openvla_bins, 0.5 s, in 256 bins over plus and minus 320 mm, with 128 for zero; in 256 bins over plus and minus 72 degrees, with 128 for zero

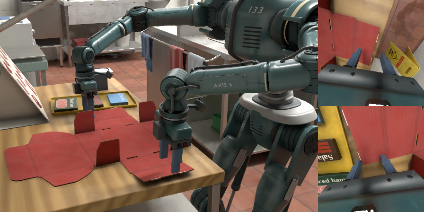R -251 25 1416, 5 97 25, 43 21 -88, 56. L 26 137 992, -6 89 45, 42 43 -80, 56. Base. Camera 523, 0 -94 -34

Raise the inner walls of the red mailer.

133 131 118 128 128 128 129 131 130 122 138 126 132 129 128 128 128
